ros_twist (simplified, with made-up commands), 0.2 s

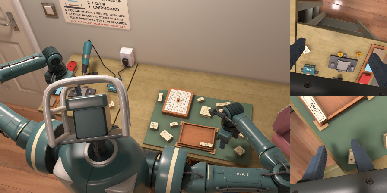R 353 -372 85, 0 0 -100, 95 -32 0, 43. L 343 309 238, 0 0 -100, 0 100 0, 110. Base. Camera -354 -290 1183, 61 22 -77, 27 -96 -6

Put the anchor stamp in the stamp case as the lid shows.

right_twist: {linear: {x: 0.017, y: -0.189, z: -0.039}, angular: {x: 0.01, y: 0.00, z: -0.84}}
right_gripper: {position: 0.043}
left_twist: {linear: {x: 0.000, y: 0.000, z: 0.000}, angular: {x: 0.00, y: 0.00, z: 0.00}}
left_gripper: {position: 0.110}
cmd_vel: {linear: {x: 0.000, y: 0.000}, angular: {z: 0.00}}
